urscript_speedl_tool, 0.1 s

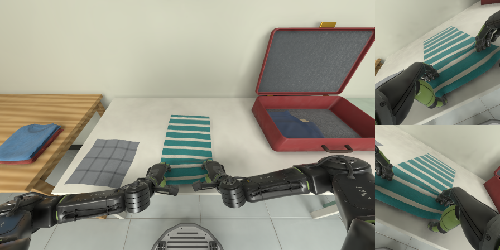R 81 600 258, -20 97 12, 0 -12 99, 59, tips 15 10 125, 21 83 125, 4 83 125, -12 84 121, -28 87 109. L -91 599 245, 20 97 12, 0 12 -99, 59, tips 15 -10 125, 21 -84 125, 4 -83 125, -12 -84 122, -28 -86 109. Base. Head 0 46. Camera 624, 0 72 70, 100 0 0

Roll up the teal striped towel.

speedl(in_tool([-0.003, 0.014, 0.016, 0.08, 0.00, 0.02]), a=5) # right
rq_move(127) # right
set_thumb([0.000, 0.000, 0.000]) # right
set_index([0.000, 0.000, 0.000]) # right
set_middle([0.000, -0.017, -0.001]) # right
set_ring([0.000, 0.000, 0.000]) # right
set_little([0.000, -0.011, -0.003]) # right
speedl(in_tool([-0.002, -0.014, 0.011, -0.08, 0.00, -0.02]), a=5) # left
rq_move(127) # left
set_thumb([0.000, 0.000, 0.000]) # left
set_index([0.000, 0.000, 0.000]) # left
set_middle([0.000, 0.018, -0.001]) # left
set_ring([0.000, 0.000, 0.000]) # left
set_little([0.000, 0.000, 0.000]) # left
set_base([0.000, 0.000, 0.00])
set_head([0.00, 0.00])
